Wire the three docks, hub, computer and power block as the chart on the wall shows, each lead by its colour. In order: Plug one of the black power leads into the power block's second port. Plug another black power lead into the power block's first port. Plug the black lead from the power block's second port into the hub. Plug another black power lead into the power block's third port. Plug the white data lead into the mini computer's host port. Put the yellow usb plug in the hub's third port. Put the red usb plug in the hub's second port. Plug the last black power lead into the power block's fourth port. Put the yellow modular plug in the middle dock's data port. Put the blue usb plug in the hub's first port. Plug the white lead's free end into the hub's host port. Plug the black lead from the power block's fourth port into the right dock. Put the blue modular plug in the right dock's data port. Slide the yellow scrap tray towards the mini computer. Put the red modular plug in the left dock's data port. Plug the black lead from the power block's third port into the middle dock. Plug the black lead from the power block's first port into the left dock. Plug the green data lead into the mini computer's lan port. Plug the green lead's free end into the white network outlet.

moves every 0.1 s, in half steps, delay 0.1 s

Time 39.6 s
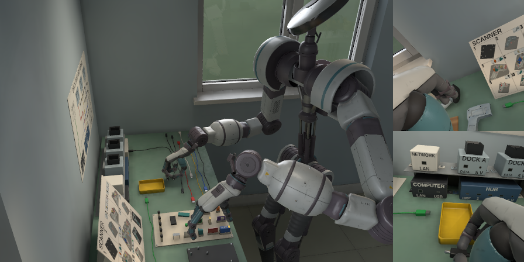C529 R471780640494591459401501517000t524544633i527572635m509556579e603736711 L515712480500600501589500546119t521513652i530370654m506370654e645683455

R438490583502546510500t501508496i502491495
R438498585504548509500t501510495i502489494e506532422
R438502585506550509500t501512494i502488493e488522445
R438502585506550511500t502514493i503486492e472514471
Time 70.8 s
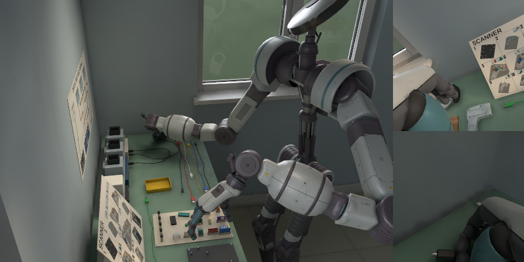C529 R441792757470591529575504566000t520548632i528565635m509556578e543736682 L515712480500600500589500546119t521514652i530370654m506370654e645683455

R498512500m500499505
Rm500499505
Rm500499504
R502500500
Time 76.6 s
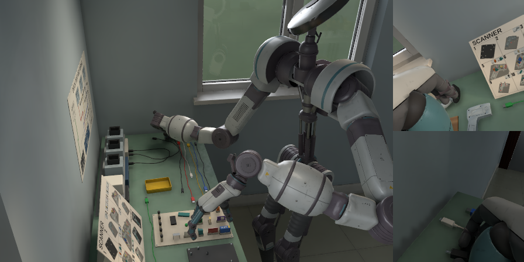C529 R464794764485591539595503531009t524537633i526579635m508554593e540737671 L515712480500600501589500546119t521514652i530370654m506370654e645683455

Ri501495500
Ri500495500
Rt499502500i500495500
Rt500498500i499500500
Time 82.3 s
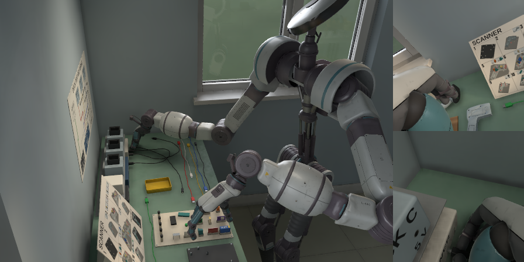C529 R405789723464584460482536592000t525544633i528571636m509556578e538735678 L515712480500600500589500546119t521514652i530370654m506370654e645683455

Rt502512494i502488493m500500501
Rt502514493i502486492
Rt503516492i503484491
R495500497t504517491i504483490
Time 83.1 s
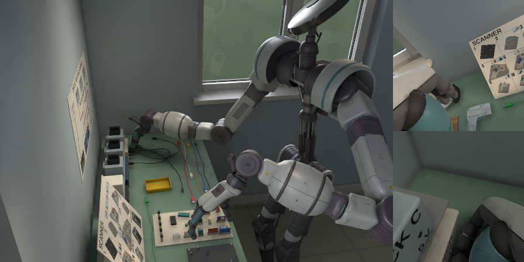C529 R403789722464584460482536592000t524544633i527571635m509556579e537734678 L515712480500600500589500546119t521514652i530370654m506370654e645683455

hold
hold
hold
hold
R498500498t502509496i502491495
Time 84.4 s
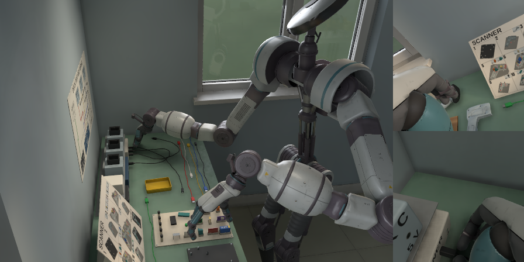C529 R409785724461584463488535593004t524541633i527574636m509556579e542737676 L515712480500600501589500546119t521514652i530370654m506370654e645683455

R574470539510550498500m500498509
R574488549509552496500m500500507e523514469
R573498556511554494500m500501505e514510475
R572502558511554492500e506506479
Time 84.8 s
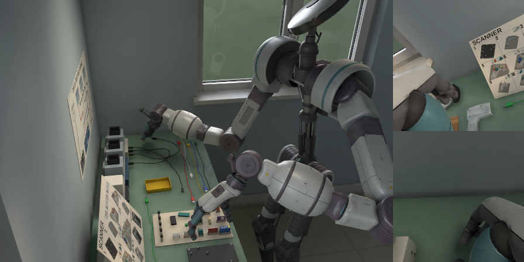C529 R424777732452586483519529594011t524536633i526581635m509554589e550741668 L515712480500600501589500546119t521514652i530370654m506370654e645683455

R571502556511554492500e498500480
R571500556511554492500m500500501e493498485
R571502556511554492500e488494490
R573504556508554490500e481494495
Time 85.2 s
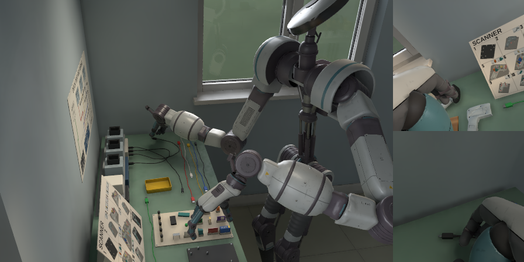C529 R439777745453588507553522582012t524536633i526581635m509555592e550742664 L515712480500600500589500546119t521514652i530370654m506370654e645683455

R571502554506554489500e474490501
R571504556506554489500
R570504558506554489500
R568508559506554487500
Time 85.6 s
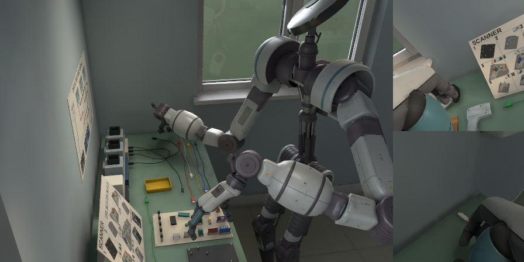C529 R454778757465590526581515557012t524536633i526581635m509554593e547741664 L515712480500600501589500546119t521514652i530370654m506370654e645683455

R567514557504554487500
R559530546502546489500
R545538536502536491500
R531542525501526492500
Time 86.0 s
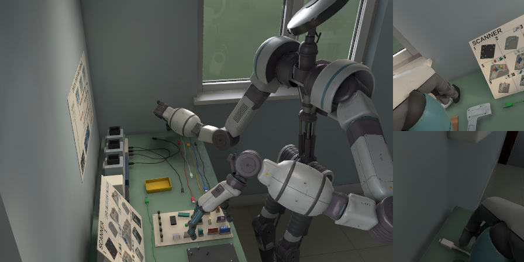C529 R469782768482591538596508526012t524536633i526581635m509554593e540737668 L515712480500600501589500546119t521514652i530370654m506370654e645683455

R519534517501518494500
R511520506
R504508501
hold
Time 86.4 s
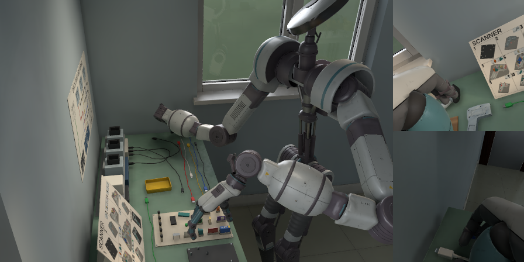C529 R474789772491591540599504513012t524536633i526581635m509554593e537735672 L515712480500600500589500546119t521514652i530370654m506370654e645683455

hold
R501502506500502500500
R504506511
R506512519500502500500
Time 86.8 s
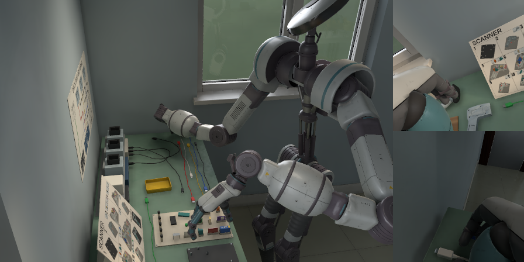C529 R474789772492591540599504512012t524536633i526581635m509554593e537735672 L515712480500600501589500546119t521514652i530370654m506370654e645683455

R506518521500502500500
R504520520
R500520512
R499516506
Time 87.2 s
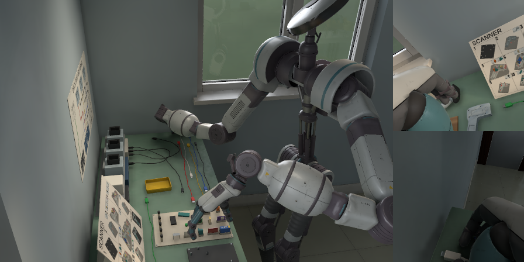C529 R475792776492591541599504511012t524536633i526581635m509554593e536734675 L515712480500600501589500546119t521514652i530370654m506370654e645683455

R498512502
hold
hold
hold
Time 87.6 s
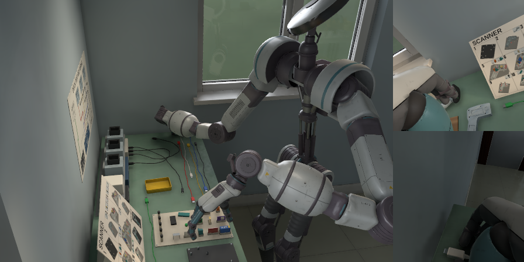C529 R475795777493591541599503511012t524536633i526581635m509554593e535734676 L515712480500600501589500546119t521513652i530370654m506370654e645683455

Ri500500501
Rt500501500i500499501
Rt500504500i500496501
R498500500i500496500
Ri501495500
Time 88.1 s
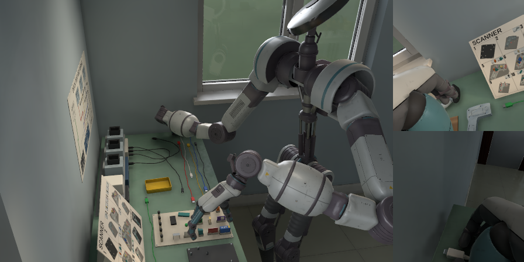C529 R475794777492591541599503511008t524538633i526579635m509554593e536734676 L515712480500600501589500546119t521514652i530370654m506370654e645683455

Rt500502500i501495500
Rt500502500i501495500
Rt500503500i500495500
Rt500503500i500495500
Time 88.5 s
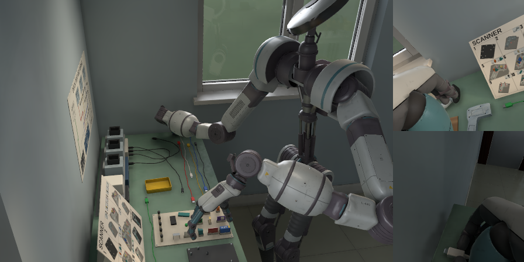C529 R475794777492591541599504511003t524540633i527573635m509554593e535734676 L515712480500600500589500546119t521514652i530370654m506370654e645683455

Rt500501499i500498499
Rt501507496i501494496m500500497
Rt501512494i502489493m500499496
R500494502t502513494i503488493
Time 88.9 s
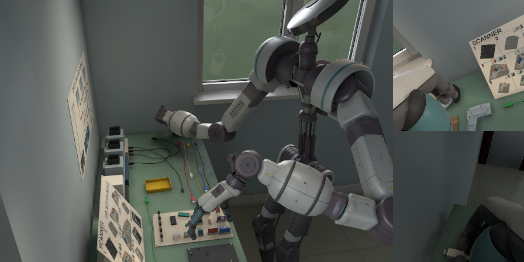C529 R475795777492591541599504511001t524542632i527571635m509554591e535734676 L515712480500600501589500546119t521514652i530370654m506370654e645683455

R500488500t502514494i503486493m500500496
R500480500t501512495i502488494m500500496
R500474500t500508497i500492496m500500496
R500466500t500506498i500494497m500500496
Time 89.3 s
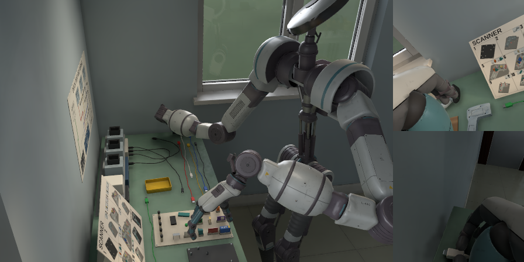C529 R475792777492591541599504511000t524542633i528571636m509554586e536734676 L515712480500600500589500546119t521514652i530370654m506370654e645683455

R500468500500502500500m500500496
R500480500m500500496
Rm500500497
hold
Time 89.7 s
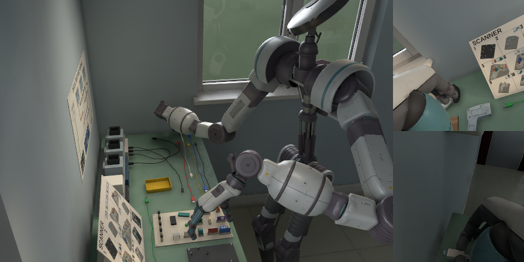C529 R475786777492591541599504510000t524542633i528571636m509554581e535734675 L515712480500600500589500546119t521514652i530370654m506370654e645683455

Rm500501498
R500496498e507502505
R497480486500496500500
R492466467500492500500
R484462434500484498500
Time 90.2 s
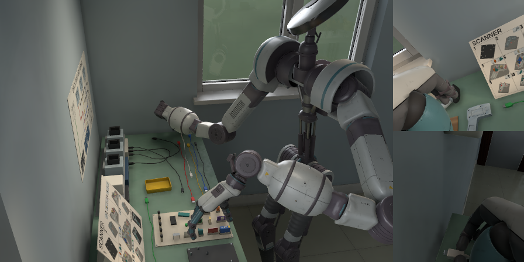C529 R475785776492591541599504511000t524542633i528571636m509555579e536734675 L515712480500600500589500546119t521514652i530370654m506370654e645683455

R478468404500478498500t502506498i501493496m500501500
R477482384500472498500t502508497i501491495
R475494376500470498500t502509496i502490494
R475502372500468498500t502511495i502489493
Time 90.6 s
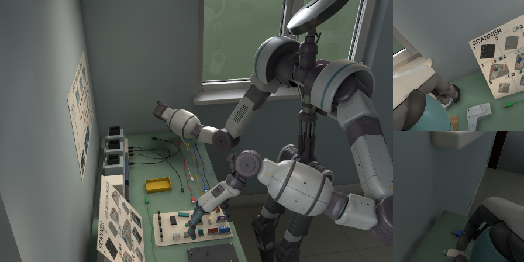C529 R470778759487591539597503525001t524542633i527571636m509556579e542739663 L515712480500600500589500546119t521514652i530370654m506370654e645683455

R473500373500468500500t502513494i503487492
R473500373502468500500t502514494i502486492e551516434
R471500373502468500500e550512442
R473502375500468498500t502515494e552514464
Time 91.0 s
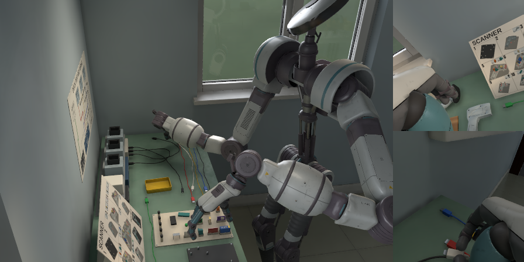C529 R464778733479591535589502546001t524542633i527571636m509556579e552742648 L515712480500600500589500546119t521514652i530370654m506370654e645683455

R471500375500468500500i503485491e553514488
R473502377500468498500e554516515
R473502375498466500500e544512516
R473502377498466498500e535510512
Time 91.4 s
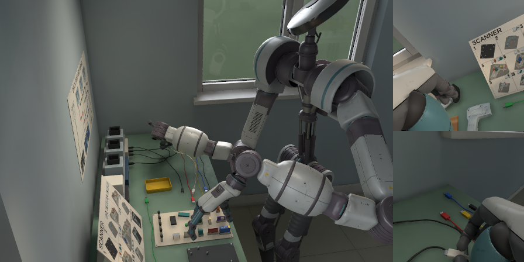C529 R458778707472591531576501565001t524542633i527571636m509556579e562745644 L515712480500600501589500546119t521514652i530370654m506370654e645683455

R473502375498468498500e524506500
R471500375500468500500e514504512
R471500375498468500500e510502510
R474500379498466500500e505500495
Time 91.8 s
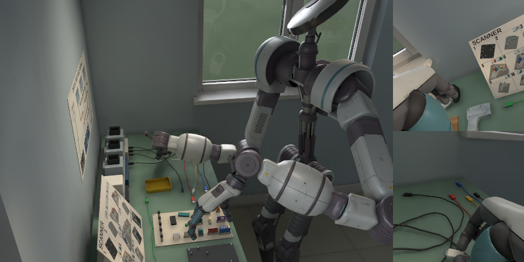C529 R452778681467591524559500581001t524543633i527571636m509556579e567747645 L515712480500600500589500546119t521514652i530370654m506370654e645683455

R471500377498466498500e502498475
R471500373500468500500e489498496
R471500373500468500500e481498506
R471500377500468500500e482496493
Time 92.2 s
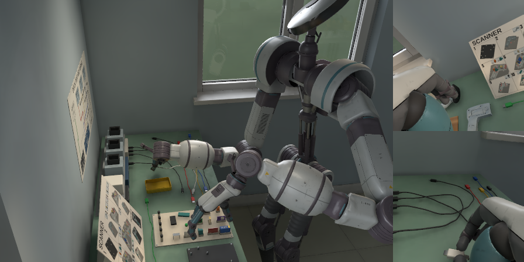C529 R446778655462591516539500592000t524543633i527571636m509556579e567746644 L515712480500600500589500546119t521514652i530370654m506370654e645683455

R471500377498466498500e485492472
R467506376498466500500e482490469
R464514383498466500500
R460534414498472500500
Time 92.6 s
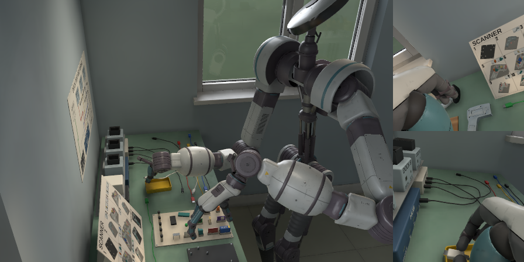C529 R440778629460591508517499599000t524543633i527571636m509556579e563745640 L515712480500600500589500546119t521514652i530370654m506370654e645683455

R458546447498478500500
R463550476498484500500
R470540493498490500500
R484522501
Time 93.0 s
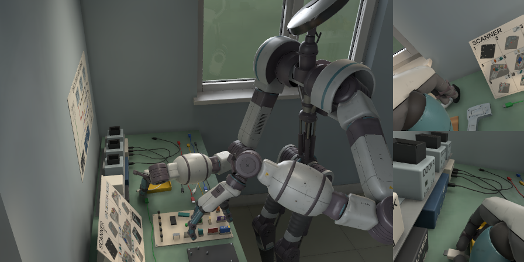C529 R432786615460592502501499600000t524543633i527571636m509556579e558743636 L515712480500600500589500546119t521514652i530370654m506370654e645683455

R494508503
Rt503513494i503486492
Rt502508496i502490494m500500499
Rt502506497i501492495
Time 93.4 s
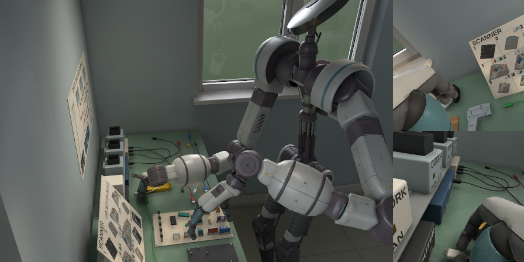C529 R430789615460592500499499600000t524543633i528571636m509556579e557743637 L515712480500600500589500546119t521514652i530370654m506370654e645683455

hold
R500502502
R500502502t501507498
hold
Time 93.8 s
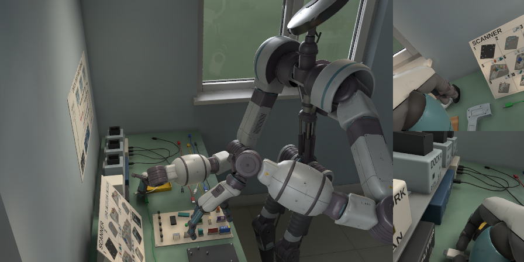C529 R430789615460592500499499600001t525542633i528571636m509556578e557743637 L515712480500600500589500546119t521514652i530370654m506370654e645683455

hold
R488496500497488505500e495504540
R477494498496478509500e488506567
R478496500497482507500t501508497i501492496m500500501e483502562
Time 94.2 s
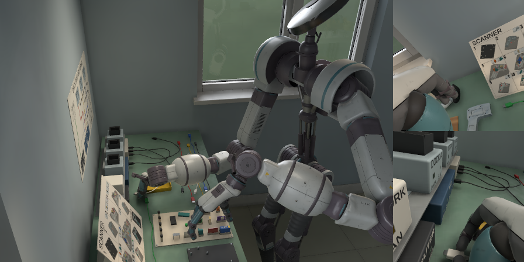C529 R429789615459591499497500600001t525542634i528570636m509556578e556743639 L515712480500600501589500546119t521514652i530370654m506370654e645683455

R483498497t501509496i501491495e479498532
Rt501510495i502490494e486496515
R496500499498500500500
R500498498
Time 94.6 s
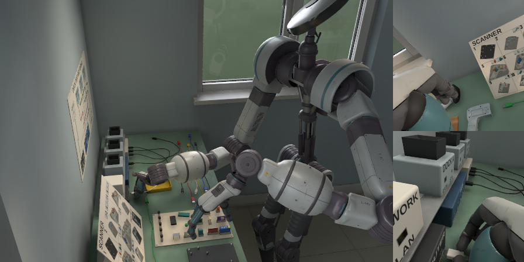C529 R426788615456590494489501599001t525542634i527570636m509556579e553743648 L515712480500600500589500546119t521514652i530370654m506370654e645683455

hold
hold
hold
hold
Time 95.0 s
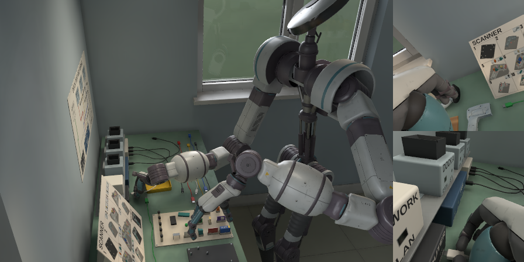C529 R426788615456590494489501599001t525542634i528570636m509556579e553743648 L515712480500600501589500546119t521514652i530370654m506370654e645683455

R500500498
hold
hold
hold
R498500500500508500500e482494501
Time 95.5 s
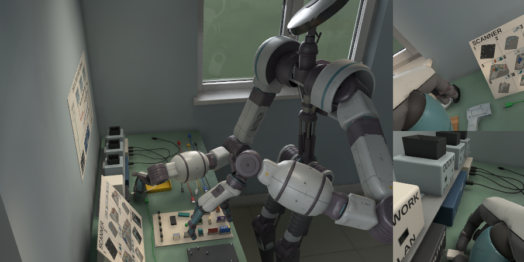C529 R426788615456590494489502599001t525542634i528570636m509556579e553743648 L515712480500600500589500546119t521514652i530370654m506370654e645683455

R496500499500514498500e468488504
R494500499500512498500i501489494
R494502501t501511495
Rt502512494i502488493
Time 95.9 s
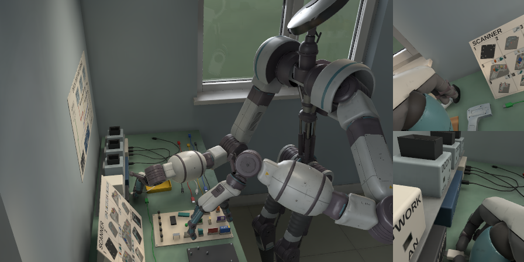C529 R425788615456590497496502600001t524542634i527570636m509556579e549741648 L515712480500600500589500546119t521514652i530370654m506370654e645683455

R498500498t502508496i502491495m500500499
R498500500t502508497i501492496
R496500501
Ri502491495
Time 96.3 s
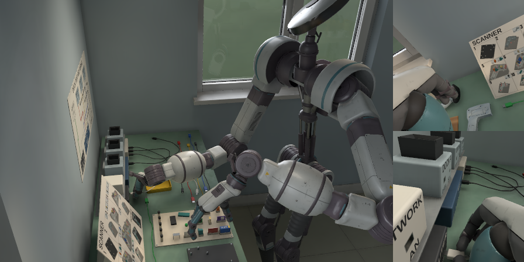C529 R425788615456590496496502600001t524542634i527570636m509556578e548741647 L515712480500600500589500546119t521514652i530370654m506370654e645683455

Rt502510496i502490494m500500501
R496502499t502511495i502489493
Rt503513494i502487492
Rt503514494i503486492
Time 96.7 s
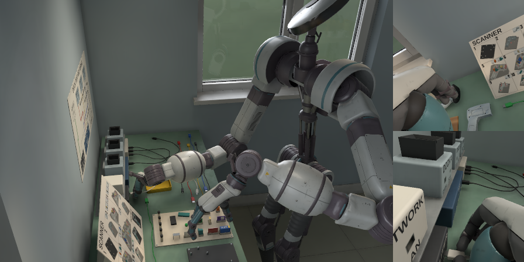C529 R424788615456590497496502600001t524542633i527571636m509556579e548741647 L515712480500600500589500546119t521514652i530370654m506370654e645683455

Rt503515493i503485491
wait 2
R496500499t504517492i504483490
R493500497t504518491i504483489
R491500496
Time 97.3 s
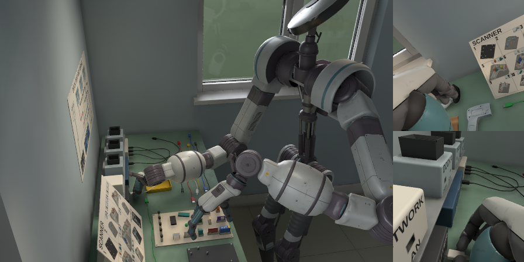C529 R424788615456590497496502600001t524542634i527571636m509556579e548741647 L515712480500600500589500546119t521514652i530370654m506370654e645683455

R491502496i504482489
R489500496
R489500496
R489500496
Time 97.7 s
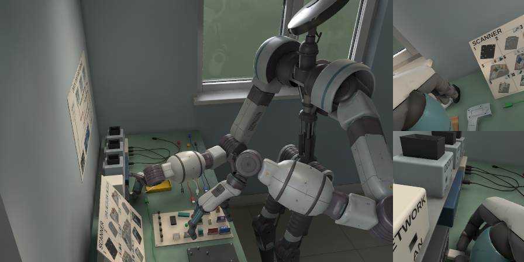C529 R424788614457590497496502600001t523542633i527571636m509556579e547741647 L515712480500600500589500546119t521514652i530370654m506370654e645683455

hold
hold
R498500498t504514494i503486492
R502500500t501505498i501495498
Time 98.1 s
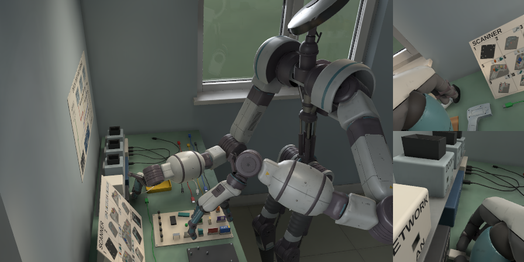C529 R423788614457590497496502600001t523542633i527571636m509556579e547740646 L515712480500600500589500546119t521514652i530370654m506370654e645683455

Rt500499500i500501500
R502500500
R509500502500496500500t500498500
R515500503500494500500i500501500e512508522
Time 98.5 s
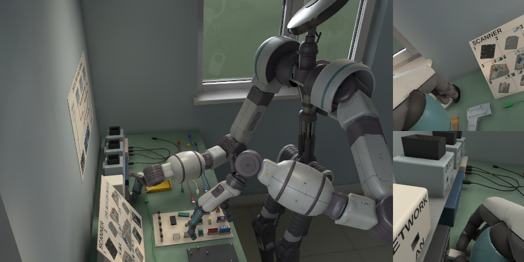C529 R424788614456590496496502600002t523541634i527572636m509556579e547741647 L515712480500600501589500546119t521513652i530370654m506370654e645683455

R519506505500492500500t500497500i499503500e512508532
R517510503500492500500t500496500i499504500e508506535
R511508502500494500500t500498500i499504500m500499504
Rt501500500m500500507
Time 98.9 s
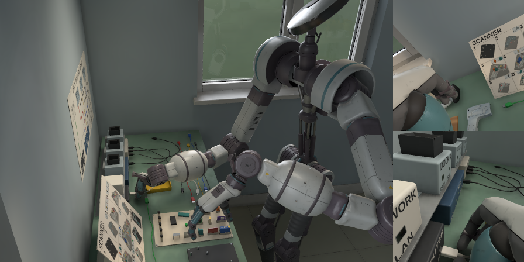C529 R427789614456590494491502600006t523539633i527574636m509556579e550742652 L515712480500600501589500546119t521514652i530370654m506370654e645683455

Rt501502500i500501499m500500507
R500500500m500500507
Rm500499506
Rm500499506
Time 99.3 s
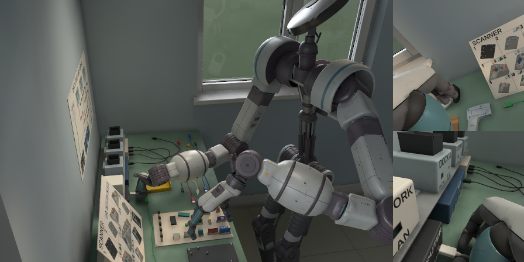C529 R428789615457590494490502599006t524539633i526577635m509555587e550742653 L515712480500600501589500546119t521513652i530370654m506370654e645683455

hold
R500500500
hold
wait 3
R500502500t500503500i500497500e493498507
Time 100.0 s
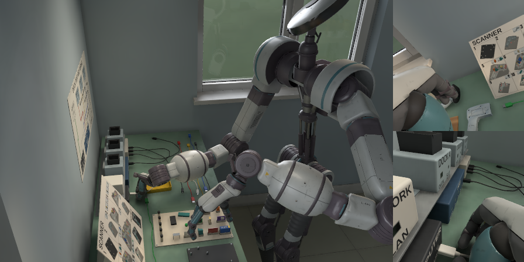C529 R428790615457590494490502599005t524540633i526577635m509554593e550742653 L515712480500600501589500546119t521514652i530370654m506370654e645683455

R500502498t500505500i500495500e488496512
Re490496510
Rt500504500i500495500
Rt500503500i500495500
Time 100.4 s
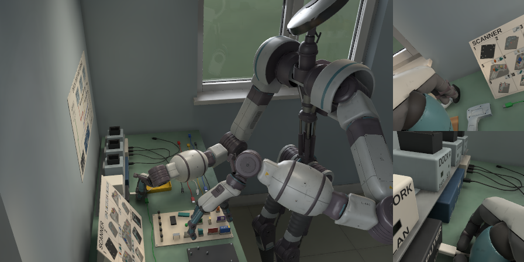C529 R428790614457590494490502599000t524544633i527572635m509554593e549742655 L515712480500600500589500546119t521514652i530370654m506370654e645683455

Rt500503500i500495500
R496500501t501504500i501495500e491496506
R492498499t501502498i501497498e483494509
R489496498t502509495i502491495m500500497e483494507
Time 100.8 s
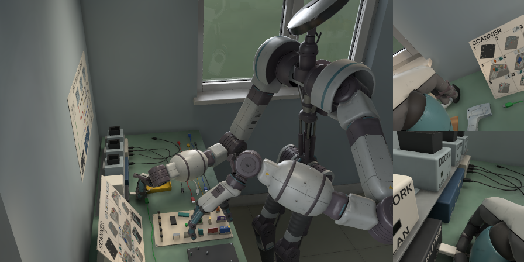C529 R427790615457590494490501599000t524546634i527568636m509554593e548742656 L515712480500600501589500546119t521514652i530370654m506370654e645683455

R489498494t503515492i503485491m500499496
R486496492t503518491i503483490
R484496491m500500496
R484498489m500500496
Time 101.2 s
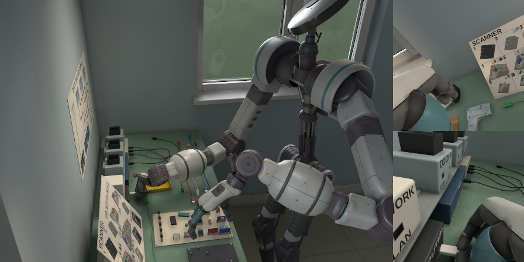C529 R427789615456590494490502600000t523549633i528568635m509553589e547741657 L515712480500600500589500546119t521514652i530370654m506370654e645683455

R484500489m500500496
Rm500500496
hold
Rm500500496
